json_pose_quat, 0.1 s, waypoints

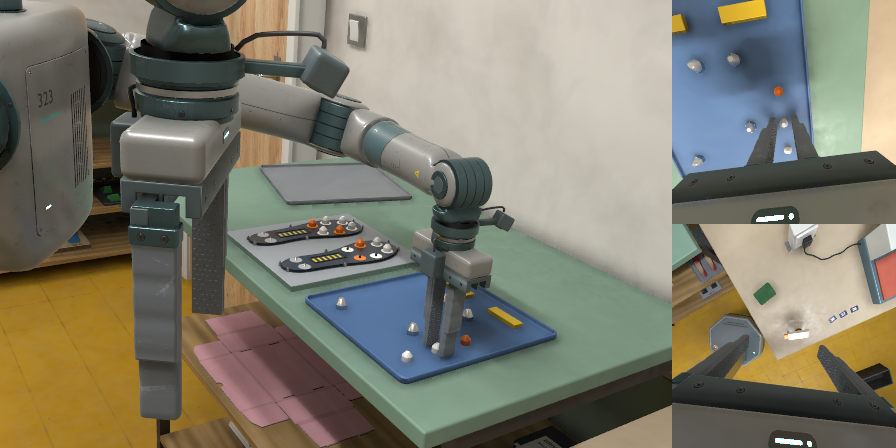R 394 -456 321, 0 0 -100, 0 -100 0, 128. L 648 117 20, 0 0 -100, 57 -82 -1, 27. Base. Camera 503 -921 595, -2 93 -36, 100 5 7
{"right": {"position": [0.394, -0.456, 0.321], "rotation": [0.001, -1.000, 0.000, 0.001], "gripper": 0.128}, "left": {"position": [0.648, 0.117, 0.020], "rotation": [0.003, -0.954, -0.301, 0.001], "gripper": 0.027}, "base": [0.000, 0.000, 0.000]}

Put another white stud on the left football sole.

{"left": {"rotation": [0.003, -0.954, -0.301, 0.002], "gripper": 0.000}, "base": [0.000, -0.001, 0.000]}
